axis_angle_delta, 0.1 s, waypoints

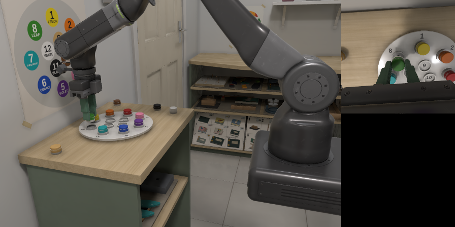R 684 -12 60, 0 0 -100, 3 -100 0, 28. Base. Camera 136 750 383, 32 -89 -34, -94 -33 -3

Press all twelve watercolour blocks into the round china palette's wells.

position: -0.1 -0.1 -1.1; rotation: 0.33 -0.93 0.14 0.5; gripper: 0.0
base: 0.0 0.0 0.0
